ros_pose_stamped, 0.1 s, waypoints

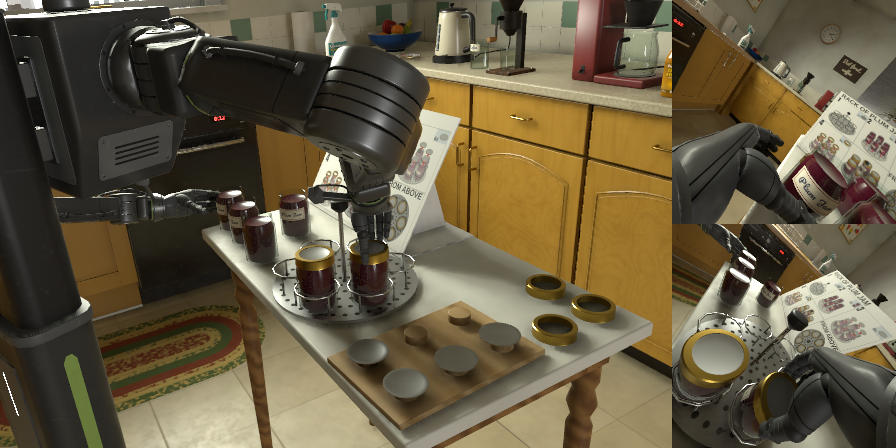R 328 -286 112, -1 -2 -100, 80 60 -2, 59, tips 13 5 104, 17 76 105, 3 77 105, -11 73 102, -23 73 92. L 413 248 56, 42 -89 -18, -90 -43 0, 81, tips 12 10 103, 18 -89 104, 3 -90 105, -10 -90 102, -23 -87 86. Base. Camera -354 -848 532, 68 62 -39, 65 -75 -7
right_pose: {position: {x: 0.3282, y: -0.2860, z: 0.1118}, orientation: {x: 0.446, y: 0.895, z: -0.009, w: 0.000}}
right_gripper: {position: 0.0589}
right_thumb: {thumb_x: 0.0128, thumb_y: 0.0050, thumb_z: 0.1044}
right_index: {index_x: 0.0173, index_y: 0.0757, index_z: 0.1053}
right_middle: {middle_x: 0.0032, middle_y: 0.0774, middle_z: 0.1053}
right_ring: {ring_x: -0.0110, ring_y: 0.0733, ring_z: 0.1022}
right_little: {little_x: -0.0232, little_y: 0.0731, little_z: 0.0919}
left_pose: {position: {x: 0.4132, y: 0.2477, z: 0.0556}, orientation: {x: 0.648, y: -0.410, z: 0.542, w: 0.345}}
left_gripper: {position: 0.0806}
left_thumb: {thumb_x: 0.0123, thumb_y: 0.0101, thumb_z: 0.1033}
left_index: {index_x: 0.0177, index_y: -0.0890, index_z: 0.1039}
left_middle: {middle_x: 0.0034, middle_y: -0.0898, middle_z: 0.1053}
left_ring: {ring_x: -0.0102, ring_y: -0.0903, ring_z: 0.1022}
left_little: {little_x: -0.0230, little_y: -0.0868, little_z: 0.0863}
base: {forward: 0.0000, left: 0.0000, turn_left: 0.000}

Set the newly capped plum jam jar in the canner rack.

right_pose: {position: {x: 0.3285, y: -0.2852, z: 0.1062}, orientation: {x: 0.446, y: 0.895, z: -0.009, w: 0.001}}
right_gripper: {position: 0.0433}
right_thumb: {thumb_x: 0.0140, thumb_y: 0.0439, thumb_z: 0.0955}
right_index: {index_x: 0.0163, index_y: 0.0553, index_z: 0.1035}
right_middle: {middle_x: 0.0031, middle_y: 0.0652, middle_z: 0.1041}
right_ring: {ring_x: -0.0103, ring_y: 0.0680, ring_z: 0.1020}
right_little: {little_x: -0.0238, little_y: 0.0738, little_z: 0.0920}
left_pose: {position: {x: 0.4129, y: 0.2478, z: 0.0558}, orientation: {x: 0.649, y: -0.410, z: 0.540, w: 0.343}}
left_thumb: {thumb_x: 0.0121, thumb_y: 0.0103, thumb_z: 0.1037}
left_index: {index_x: 0.0177, index_y: -0.0900, index_z: 0.1038}
left_middle: {middle_x: 0.0034, middle_y: -0.0899, middle_z: 0.1053}
left_ring: {ring_x: -0.0111, ring_y: -0.0904, ring_z: 0.1021}
left_little: {little_x: -0.0227, little_y: -0.0873, little_z: 0.0862}
base: {forward: -0.0001, left: -0.0002, turn_left: 0.000}
